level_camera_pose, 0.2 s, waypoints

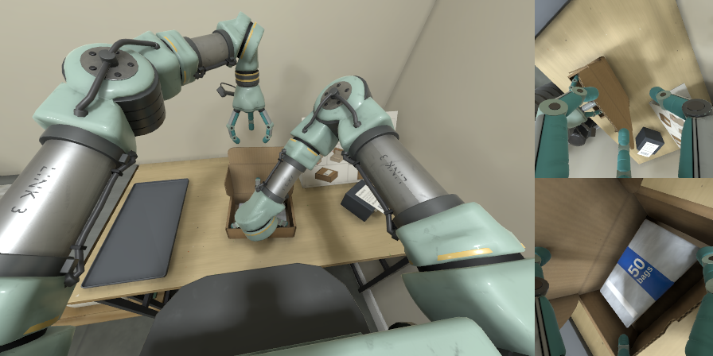R -29 528 359, -2 78 63, 4 63 -78, 142, tips 0 -103 132, 89 51 133, -89 51 133. L -50 307 489, 0 100 -1, -6 1 100, 82, tips 0 49 147, 42 -24 147, -42 -24 146. Base. Camera 609, 0 72 70, 100 0 0
R493632340498578563504563422142t500500500i500500500m500500500 L487577372500600499494501600082t500500500i500500500m500500500 B500500500

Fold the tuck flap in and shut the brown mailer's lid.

Ri501500499m499501499 L494583372500600500497500600082
